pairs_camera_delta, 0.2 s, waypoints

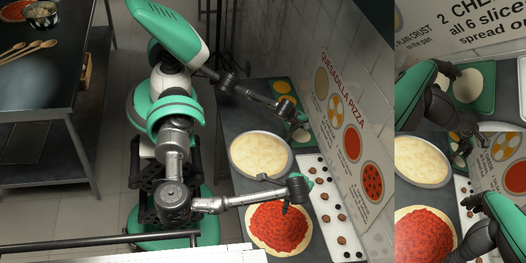R 300 210 1148, 2 67 74, 43 -68 59, 96, tips 15 -12 123, 21 106 124, 4 106 125, -13 107 122, -28 104 102. L 420 6 1507, 2 67 74, -79 47 -40, 88, tips 15 5 124, 24 -98 125, 6 -98 125, -10 -40 66, -21 -39 59. Base. Camera 1162, -1 -68 -73

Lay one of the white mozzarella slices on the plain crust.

R: position x=+0 y=+0 z=+0 thumb thumb_x=+0 thumb_y=+0 thumb_z=+0 index index_x=+0 index_y=+0 index_z=+0 middle middle_x=+0 middle_y=+0 middle_z=+0 ring ring_x=+0 ring_y=+0 ring_z=+0 little little_x=+0 little_y=+0 little_z=+0 | L: position x=+16 y=-10 z=+13 rotation rx=-0.1 ry=-9.4 rz=-10.4 grip=-1 thumb thumb_x=+0 thumb_y=+0 thumb_z=+0 middle middle_x=+0 middle_y=+0 middle_z=+0 ring ring_x=+0 ring_y=+0 ring_z=+0 little little_x=+1 little_y=+0 little_z=-1
